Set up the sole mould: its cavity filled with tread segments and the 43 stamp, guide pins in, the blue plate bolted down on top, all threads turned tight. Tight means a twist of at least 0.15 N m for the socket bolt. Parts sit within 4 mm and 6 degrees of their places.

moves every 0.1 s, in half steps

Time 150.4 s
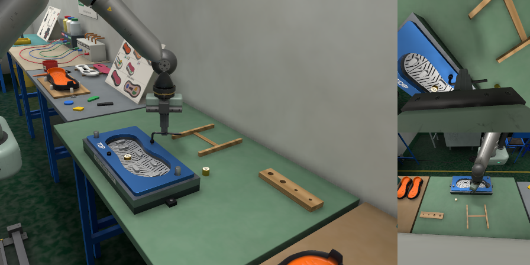C525 R475617496500600501600500507000e407501485

R511500474498500498500
R509502456
R497500444
R465500435
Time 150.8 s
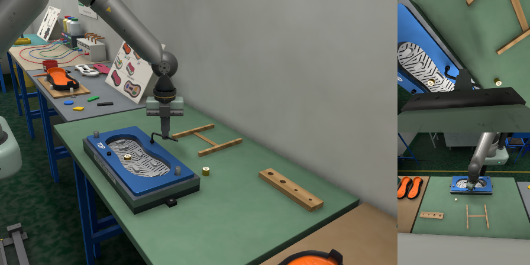C525 R477618489501600500600499507000e408500481

R433500443
R414500478
R414500522
R437500561
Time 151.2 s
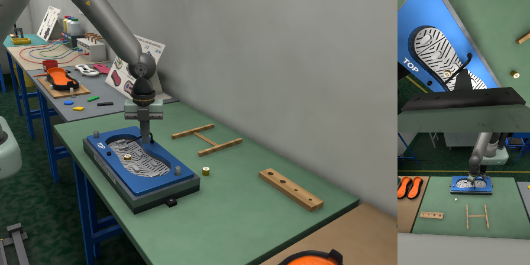C525 R460618483501600500600499507000e399492478

R472500581
R522500584
R561500569e531536543
R584502526e546542525
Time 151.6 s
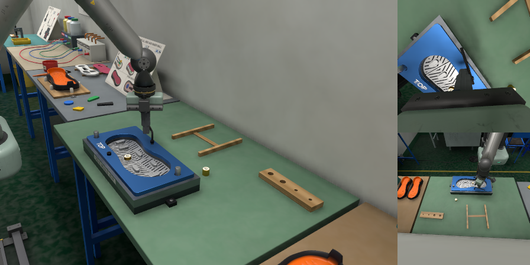C525 R463618499501600499600499507000e399495486

R588500482
R565498441
R532500419
R482500416
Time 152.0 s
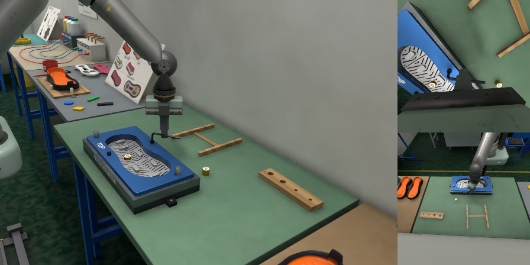C525 R476618489500600500600500507000e408500482

R441500429500500500500
R415498470
R412500514
R433500555
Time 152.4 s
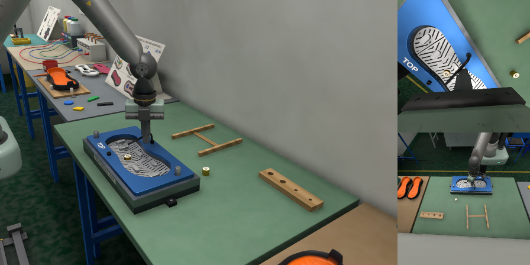C525 R460618482501600500600499507000e399492478

R466500579
R516502586
R557500573e529534545
R581500534
